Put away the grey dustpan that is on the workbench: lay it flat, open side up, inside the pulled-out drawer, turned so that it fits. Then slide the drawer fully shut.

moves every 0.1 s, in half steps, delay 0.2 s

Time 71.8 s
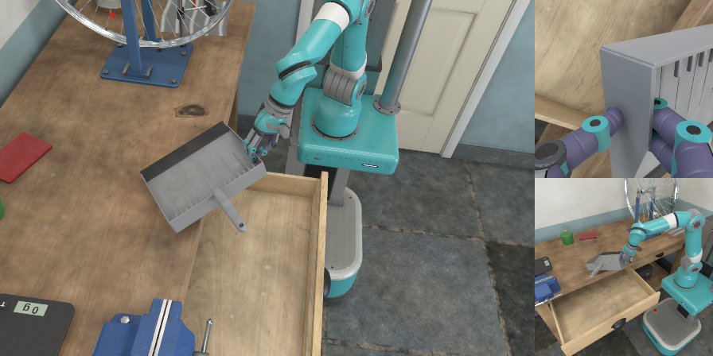C549 R515710451469594484419465454000t500494620i510505623m490505623e564646517

R581516454496538508500
R581516454497538505500
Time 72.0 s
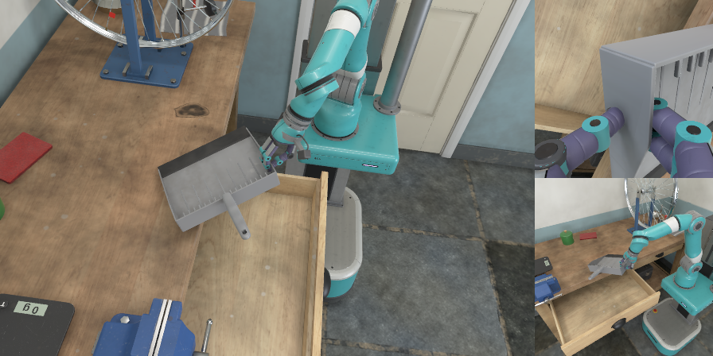C549 R523712447466593488413464465000t500494620i510505623m490505623e566647514

R581516454497538505500
R574516458498536507500
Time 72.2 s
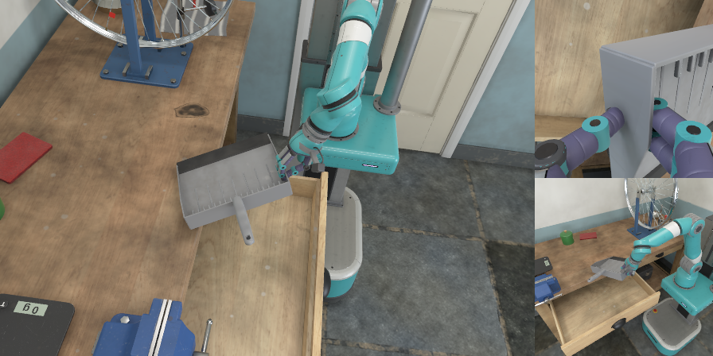C549 R532714442462592493411461478000t500494620i510505623m490505623e568648509

R566514464499532506500t500523486
R553510470498524504500
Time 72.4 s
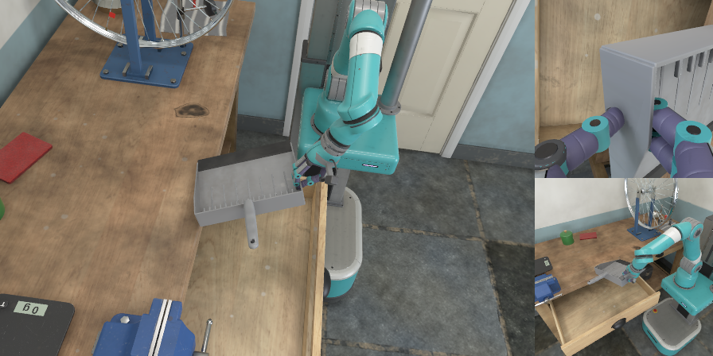C549 R541716437460591497409460492000t500494620i510505623m490505623e571651503

R536506481500516503500
R521504491500510503500
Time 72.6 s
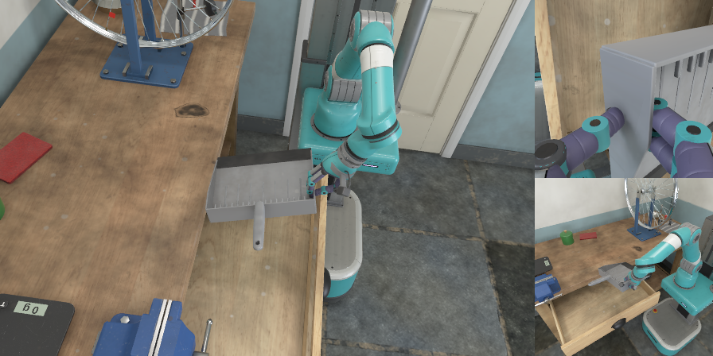C549 R548717433458591502409458503000t500494620i510505623m490505623e574654496

hold
hold
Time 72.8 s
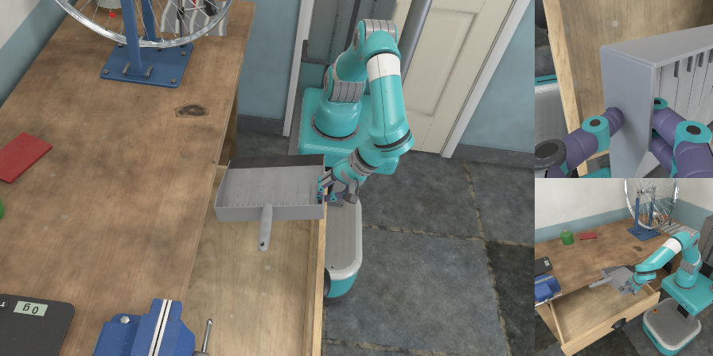C549 R553718431457590504410457509000t500494620i510505623m490505623e575656493

hold
R500498500
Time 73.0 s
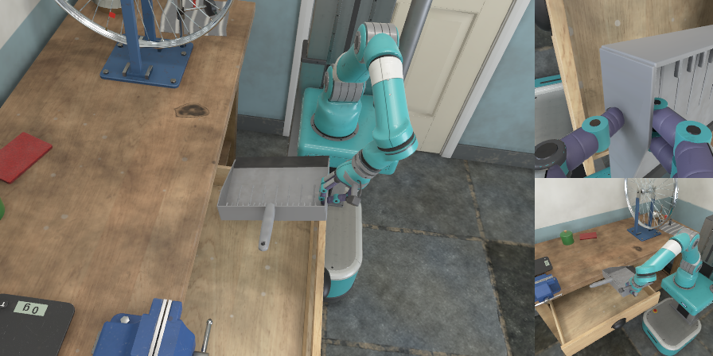C549 R554719430457590505410457511000t500494620i510505623m490505623e576657492

R500504500
R497512500503500500500
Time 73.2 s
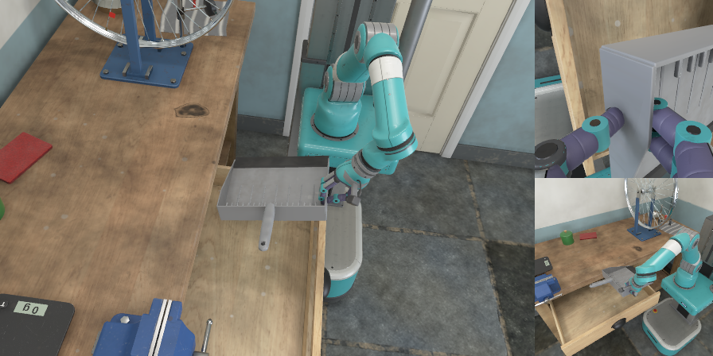C549 R554719430457590505410457511000t500494620i510505623m490505623e576657492

R497528500503500495500
R497546500502498490500t500522487i500474482m500473481
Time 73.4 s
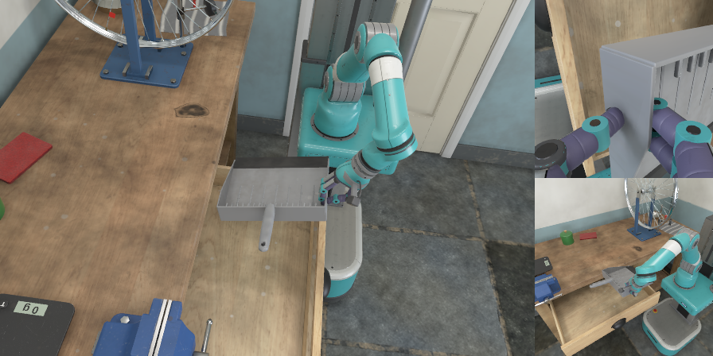C549 R554719430457590505410457511000t500494620i510505623m490505623e576657492

R493560501503498487500
R488570502504500486500
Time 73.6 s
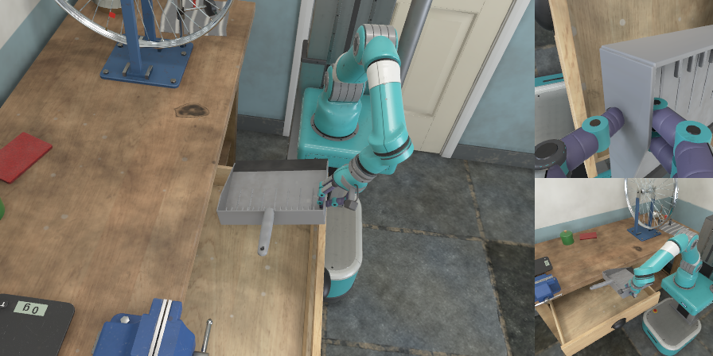C549 R553723430460592506409460510000t500493620i510505623m490505623e575657491

R478570502503500487500
R467564504501498489500
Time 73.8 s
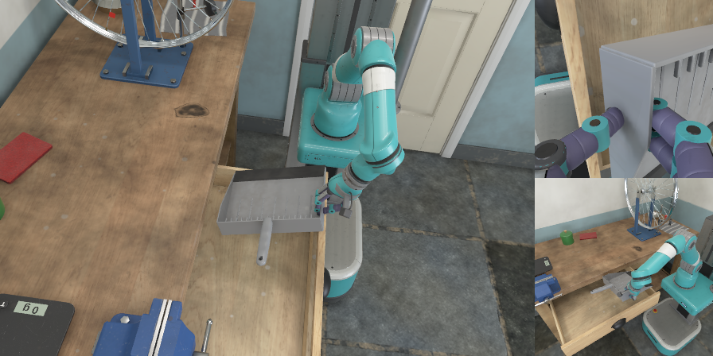C549 R553730430465594507407465509000t500493620i510505623m490505623e574658490

R454556507
R441548507502500499500
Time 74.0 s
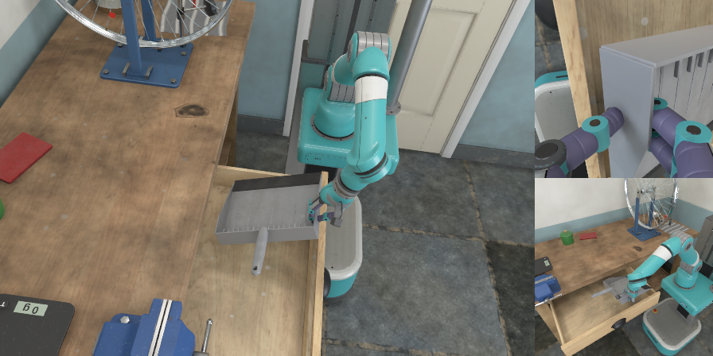C549 R550738430470595507405470509000t500493620i510505623m490505623e572660488

R437544508
R441546507
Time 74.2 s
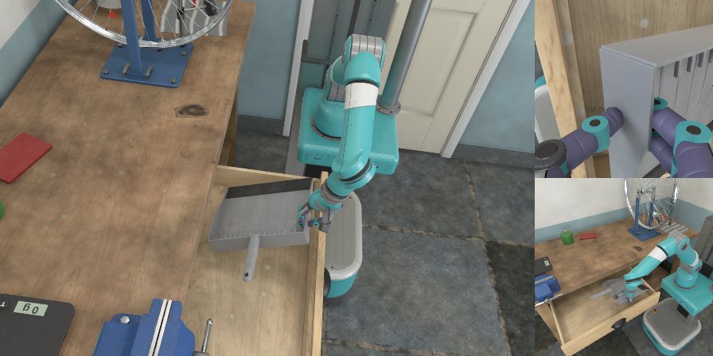C549 R545744431472596507404472509000t500493620i510505623m490505623e569662486

R454552507
R467558504
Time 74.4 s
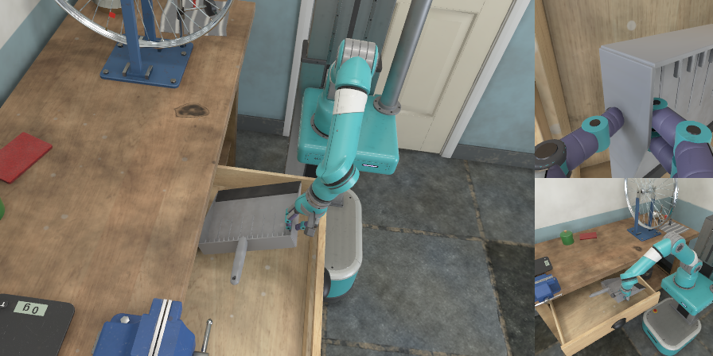C549 R538749432473596508404472509000t500493620i510505623m490505623e565664485

R477564503
R487566503
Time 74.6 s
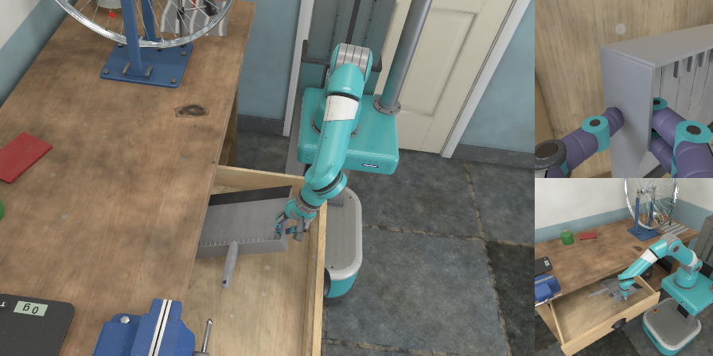C549 R533756432473596508404472509000t500493620i510505623m490505623e562666483

R493562501500500503500
R496554501500500503500
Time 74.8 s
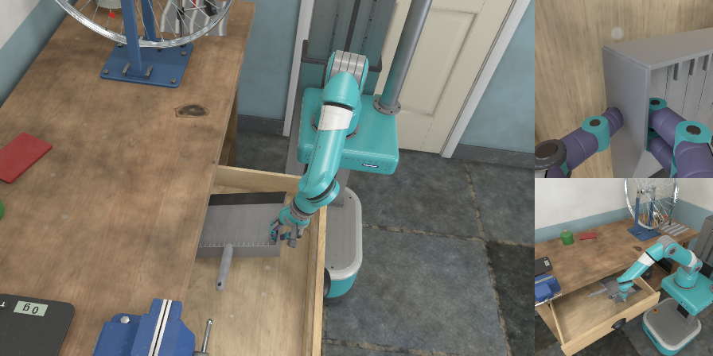C549 R531763433472596508404472509000t500493620i510504622m490504623e560669480

R496544501
R498532501
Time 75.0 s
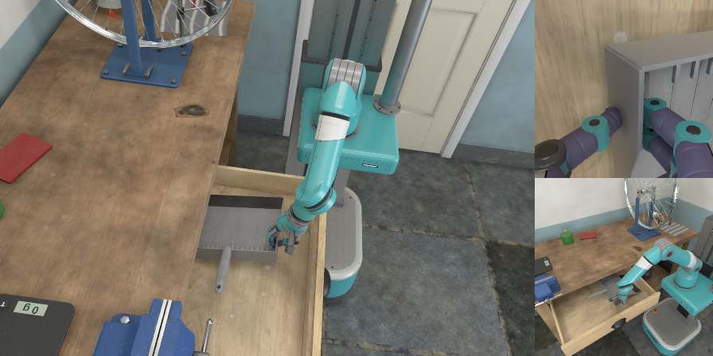C549 R530769432472596508405471509000t500493621i510504622m490504622e559673478

R500520500
R500512500
